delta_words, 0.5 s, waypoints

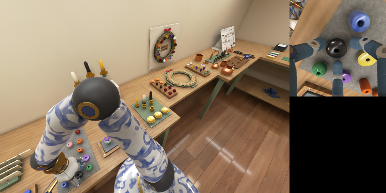R -332 656 133, 0 100 1, -69 -1 73, 43, tips 0 -30 146, 26 15 147, -26 15 146. Base. Camera 682, 0 69 72, 100 0 0

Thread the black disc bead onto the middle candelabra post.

R down 6 tipaway 0 close 9t500505500i495498500m504498500 B500500500
